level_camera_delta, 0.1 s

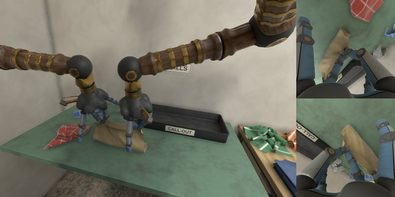R -25 352 566, 9 94 34, -97 0 25, 0, tips 0 -9 180, 116 0 177, 0 9 180, -116 0 177. L -206 362 614, 9 93 34, -89 -8 45, 0, tips 0 9 179, 127 0 172, -1 -10 179, -129 0 171. Base. Camera 485, 2 36 93, 100 -6 0

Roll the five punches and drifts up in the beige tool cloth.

R505502515502500500500t500515491i500500500m500479487r500500500 L503502514501499499500t500488493i502500499m501518489r500500499 B500500500
